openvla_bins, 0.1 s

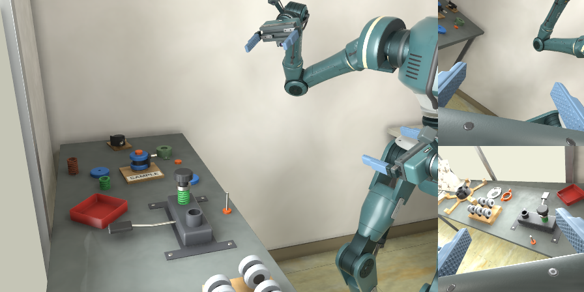R 134 -279 1135, -50 64 -59, -81 -8 59, 110. L 375 -1 904, -43 -27 86, 81 -53 25, 110. Base. Camera 574, 1 -93 -36

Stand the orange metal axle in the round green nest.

123 139 122 129 131 119 255 128 128 128 128 128 128 255 128 128 128
